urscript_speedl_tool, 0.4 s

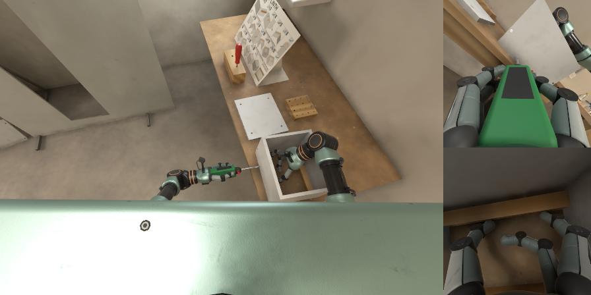R 228 758 255, -47 88 -8, -6 6 100, 44, tips 0 -47 145, 12 45 147, -12 -17 119. L 41 761 245, 99 0 17, 12 -72 -69, 35, tips 0 27 145, 12 -26 146, -12 -25 146. Base. Camera 774, 0 91 42, 100 0 0

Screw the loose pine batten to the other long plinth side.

speedl(in_tool([0.000, 0.000, 0.000, 0.00, 0.00, 0.00]), a=5) # right
rq_move(166) # right
set_thumb([0.000, 0.000, 0.000]) # right
set_index([0.000, 0.000, 0.000]) # right
set_middle([0.000, 0.000, 0.000]) # right
speedl(in_tool([0.000, 0.000, 0.004, 0.00, 0.00, 0.00]), a=5) # left
rq_move(215) # left
set_thumb([0.000, 0.000, 0.000]) # left
set_index([0.000, 0.000, 0.000]) # left
set_middle([0.000, 0.000, 0.000]) # left
set_base([0.000, 0.000, 0.000])
